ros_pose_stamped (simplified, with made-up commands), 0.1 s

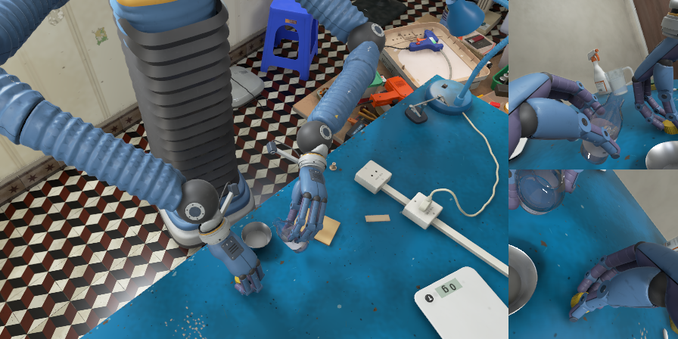R 862 -176 20, 0 0 -100, 95 32 1, 21, tips 15 23 145, 24 56 142, 6 61 142, -10 53 137. L 844 -41 78, 40 -61 -68, -79 14 -60, 41, tips 15 -15 145, 24 -73 143, 6 -71 143, -11 -65 137. Camera 1230 -343 916, -54 29 -79, 47 88 0
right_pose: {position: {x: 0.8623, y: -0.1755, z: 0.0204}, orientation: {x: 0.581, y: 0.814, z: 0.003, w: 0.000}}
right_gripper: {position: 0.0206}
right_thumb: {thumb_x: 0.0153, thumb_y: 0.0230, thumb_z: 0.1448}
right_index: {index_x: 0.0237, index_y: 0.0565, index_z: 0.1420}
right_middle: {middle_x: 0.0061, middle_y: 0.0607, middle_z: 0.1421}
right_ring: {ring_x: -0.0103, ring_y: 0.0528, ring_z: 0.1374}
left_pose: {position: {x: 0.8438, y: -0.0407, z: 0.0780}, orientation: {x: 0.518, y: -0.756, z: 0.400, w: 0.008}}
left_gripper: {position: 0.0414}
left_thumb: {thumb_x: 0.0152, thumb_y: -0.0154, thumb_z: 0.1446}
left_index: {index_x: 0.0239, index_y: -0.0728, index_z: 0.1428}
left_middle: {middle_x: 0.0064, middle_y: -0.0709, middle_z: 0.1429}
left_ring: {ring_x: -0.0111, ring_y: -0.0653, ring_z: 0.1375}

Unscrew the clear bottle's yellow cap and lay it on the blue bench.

right_pose: {position: {x: 0.8618, y: -0.1755, z: 0.0182}, orientation: {x: 0.581, y: 0.814, z: 0.002, w: 0.000}}
right_gripper: {position: 0.0068}
right_thumb: {thumb_x: 0.0163, thumb_y: 0.0300, thumb_z: 0.1448}
right_index: {index_x: 0.0227, index_y: 0.0535, index_z: 0.1410}
right_middle: {middle_x: 0.0065, middle_y: 0.0577, middle_z: 0.1411}
left_pose: {position: {x: 0.8428, y: -0.0390, z: 0.0778}, orientation: {x: 0.515, y: -0.762, z: 0.392, w: -0.012}}
left_gripper: {position: 0.0263}
left_thumb: {thumb_x: 0.0176, thumb_y: -0.0380, thumb_z: 0.1445}
left_index: {index_x: 0.0218, index_y: -0.0536, index_z: 0.1368}
left_middle: {middle_x: 0.0061, middle_y: -0.0629, middle_z: 0.1405}
left_ring: {ring_x: -0.0110, ring_y: -0.0663, ring_z: 0.1384}
